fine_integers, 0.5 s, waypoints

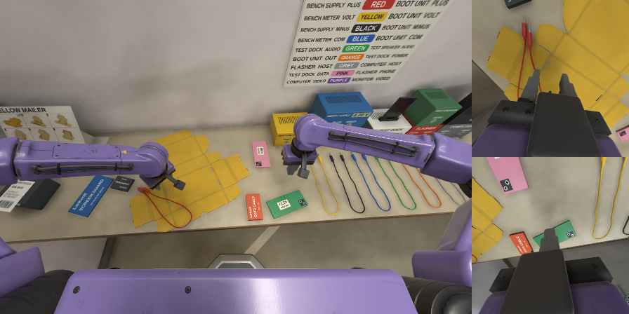R 443 -197 122, 0 0 -100, 2 -100 0, 0. L 417 268 85, 17 20 -96, 76 -65 -1, 42. Base. Head 0 56. Camera 121 0 685, 56 0 -83, 0 -100 0
44302,-19669,12234,-31366,-375,44,0,41695,26769,8549,-27281,-12543,-3647,4163,0,0,0,-9,9779

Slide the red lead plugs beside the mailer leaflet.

44308,-19696,12232,-31375,-374,41,27,41822,37166,5855,-25880,-13594,-5015,4163,1,0,1,-26,9770
